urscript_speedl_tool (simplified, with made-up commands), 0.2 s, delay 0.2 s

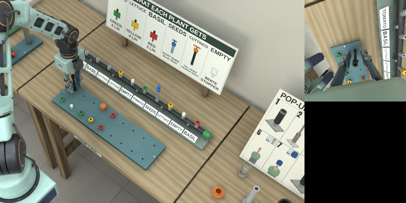R -237 1242 962, 0 100 -1, 61 1 79, 34. Base. Camera 1290, 5 81 58, 100 -6 0

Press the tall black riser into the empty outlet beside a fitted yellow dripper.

speedl(in_tool([0.001, -0.002, 0.014, 0.00, 0.00, 0.00]), a=5)
rq_move(192)
set_base([0.000, 0.000, 0.00])
